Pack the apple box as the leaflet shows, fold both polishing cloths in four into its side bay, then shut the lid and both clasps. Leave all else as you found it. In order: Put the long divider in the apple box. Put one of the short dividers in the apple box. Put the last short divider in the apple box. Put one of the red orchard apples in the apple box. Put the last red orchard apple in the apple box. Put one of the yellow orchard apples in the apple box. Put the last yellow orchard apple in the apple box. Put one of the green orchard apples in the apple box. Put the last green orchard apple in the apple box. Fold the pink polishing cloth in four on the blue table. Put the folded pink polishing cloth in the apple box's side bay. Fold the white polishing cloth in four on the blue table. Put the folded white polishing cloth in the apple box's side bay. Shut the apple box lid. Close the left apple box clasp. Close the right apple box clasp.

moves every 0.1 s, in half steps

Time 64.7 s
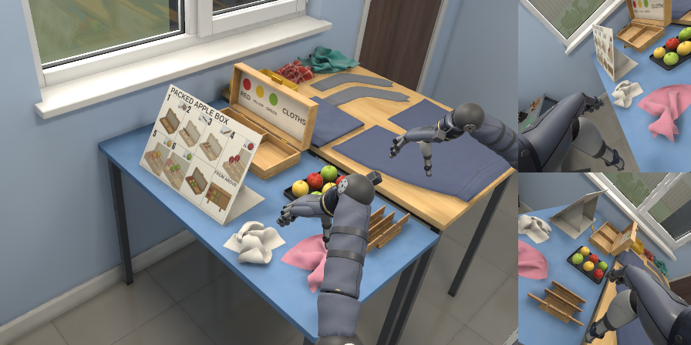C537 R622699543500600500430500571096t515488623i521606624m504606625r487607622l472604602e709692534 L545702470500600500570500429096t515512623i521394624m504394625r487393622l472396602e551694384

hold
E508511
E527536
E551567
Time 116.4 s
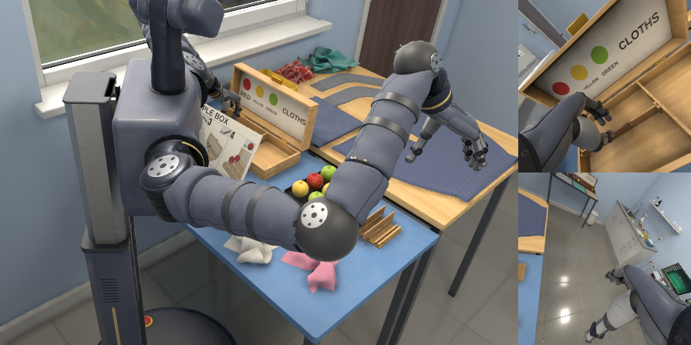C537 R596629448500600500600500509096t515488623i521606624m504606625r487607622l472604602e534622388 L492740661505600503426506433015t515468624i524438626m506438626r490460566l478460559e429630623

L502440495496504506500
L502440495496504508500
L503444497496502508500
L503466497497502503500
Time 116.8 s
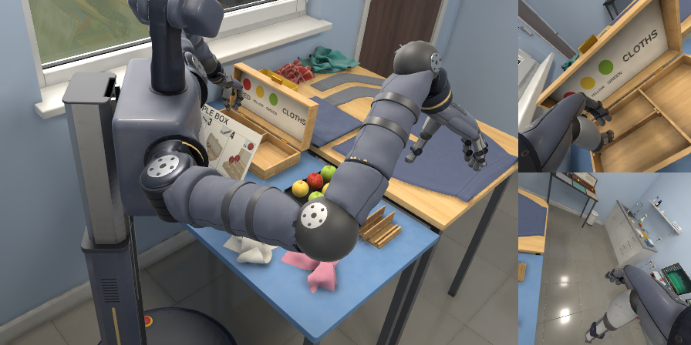C537 R596629448500600500600500509096t515488623i521606624m504606625r487607622l472604602e534622388 L492728660500600501424500435015t515468624i524438626m506438626r490460566l478460559e434616621

hold
hold
hold
hold
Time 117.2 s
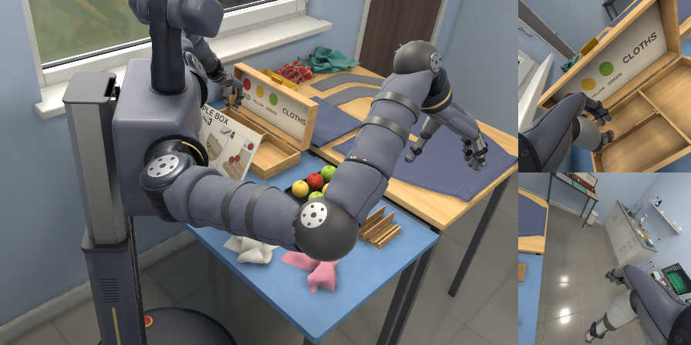C537 R596629448500600500600500509096t515488623i521606624m504606625r487607622l472604602e534622388 L493727660500600500424500435015t515468624i524438626m506438626r490460566l478460559e434615620

hold
hold
Le491506499
Le482512498
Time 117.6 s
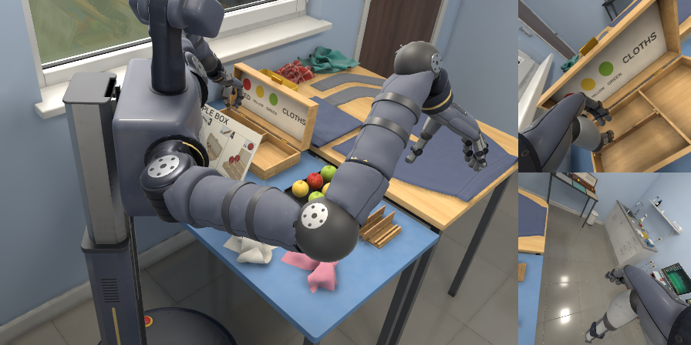C537 R596629448500600500600500509096t515488623i521606624m504606625r487607622l472604602e534622388 L493728660500600500424500435015t515468624i524438626m506438626r490460566l478460559e434615620

Le482512498
Le482514498
Le484510497
Le484512497
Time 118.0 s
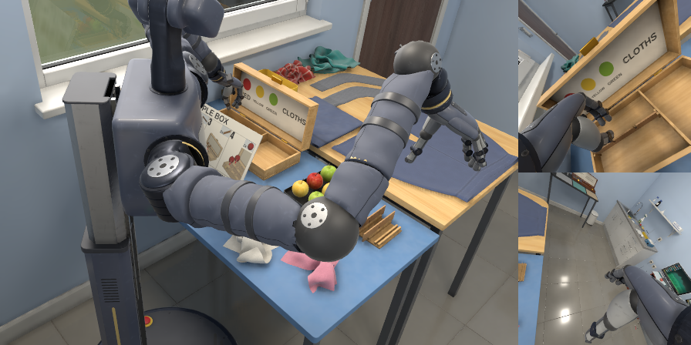C537 R596629448500600500600500509096t515488623i521606624m504606625r487607622l472604602e534622388 L493727660500600500424500435015t515468624i524438626m506438626r490460566l478460559e430618620

Le480516496
Le477520495
Le477520495
Le475524494
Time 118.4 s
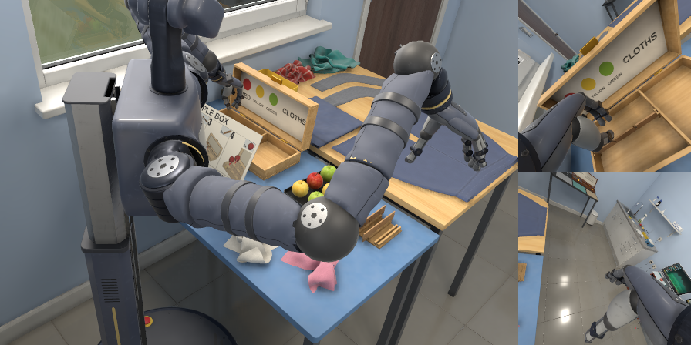C537 R596629448500600500600500509096t515488623i521606624m504606625r487607622l472604602e534622388 L493727660500600500424500435015t515468624i524438626m506438626r490460566l478460559e425622619

Le470530493
hold
hold
hold
hold
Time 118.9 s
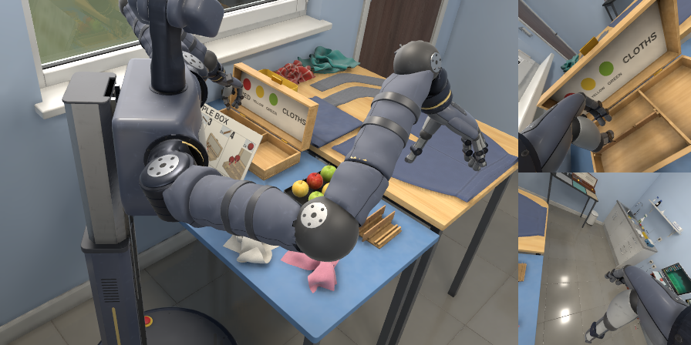C537 R596629448500600500600500509096t515488623i521606624m504606625r487607622l472604602e534622388 L493728660500600500424500435015t515468624i524438626m506438626r490460566l478460559e421626618

L525480474500506500500i500501500
L548462450500514500500
L557454438501518502500e505480496
L558456436500518500500
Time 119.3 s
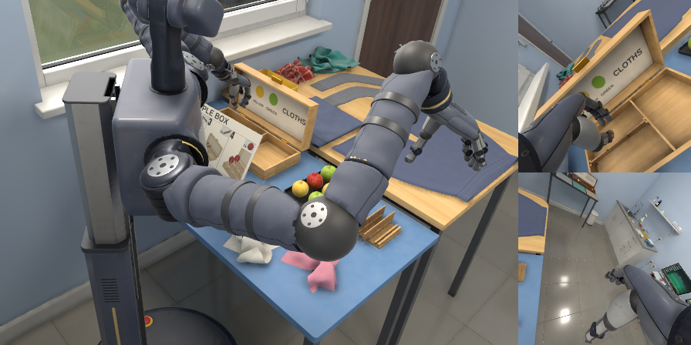C537 R596629448500600500600500509096t515488623i521606624m504606625r487607622l472604602e534622388 L501721651500600501419500442015t515468624i524439626m506438626r490460566l478460559e422623617

L560462435500518500500
L561472437498520501500
L563484436498522501500
L566494435500522500500
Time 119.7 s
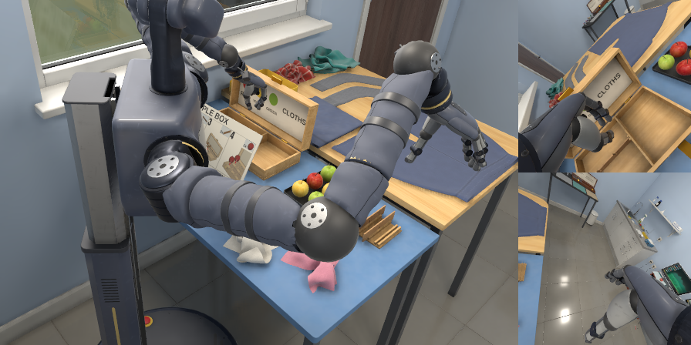C537 R596629448500600500600500509096t515488623i521606624m504606625r487607622l472604602e534622388 L514715637499600500411499454015t515468624i524439626m506438626r490460566l478460559e426622619

L568500434500522500500
L568500434499522498500
L568500432499524498500
L568500432500524500500
